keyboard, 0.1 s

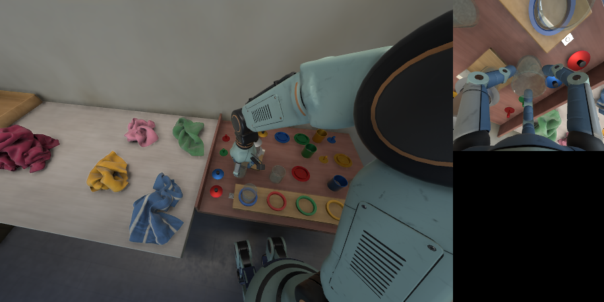R 60 539 323, 0 100 0, -100 0 -9, 51, tips 0 -32 146, 29 17 146, -30 17 146. Base. Camera 1426, 0 80 60, 100 0 0

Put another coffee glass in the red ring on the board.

> d13 r16 s2 x15
